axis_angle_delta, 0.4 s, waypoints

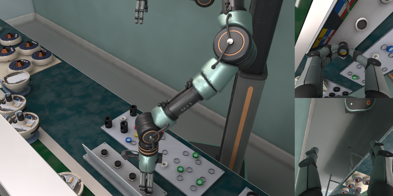R 433 -236 266, 0 0 -100, 0 100 0, 126, tips 0 -75 146, 12 74 147, -12 74 147. L 204 597 56, -1 0 -100, 8 -100 0, 22, tips 0 20 145, 12 -19 146, -12 -20 146. Base. Camera 61 1229 893, 18 -77 -61, -97 -23 1

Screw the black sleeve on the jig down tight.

right position: 0.0 0.0 0.0; rotation: 0.75 -0.66 0.00 0.1
left position: -0.2 0.0 0.1; rotation: 0.00 -0.01 -1.00 55.8; gripper: 0.7; thumb: 0.0 -0.7 -0.3; index: 0.0 0.5 -0.2; middle: 0.0 0.7 -0.2
base: 0.0 0.0 0.0
